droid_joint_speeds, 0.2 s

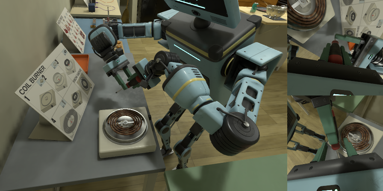R joints 106 38 -72 104 119 -74 -52, 438 -46 210, -29 64 -71, 91 42 0, 50. L joints 110 31 -74 126 73 -67 120, 429 -26 227, 27 -61 -74, 31 -68 67, 29. Torso joints 404. Base. Camera 762 506 681, -46 -61 -64, -84 54 8

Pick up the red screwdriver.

[0.01, 0.01, 0.02, -0.03, 0.02, -0.03, -0.02, 0.54, 0.00, 0.00, 0.00, 0.00, 0.00, 0.00, 0.00, 1.00, 0.000, 0.000, 0.000, 0.00]
